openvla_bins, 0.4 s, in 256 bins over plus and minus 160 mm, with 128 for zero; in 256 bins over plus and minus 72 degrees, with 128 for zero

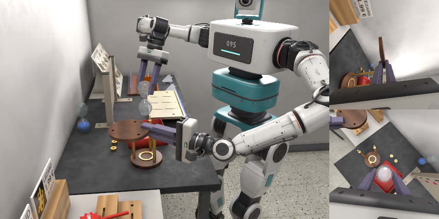R -80 -81 1113, -23 96 17, -73 -29 62, 58. L -60 62 869, -87 -20 44, 0 -91 -42, 10. Base. Camera 645, 0 -91 -42

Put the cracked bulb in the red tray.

125 161 179 128 137 133 106 128 128 128 128 128 128 3 128 128 128
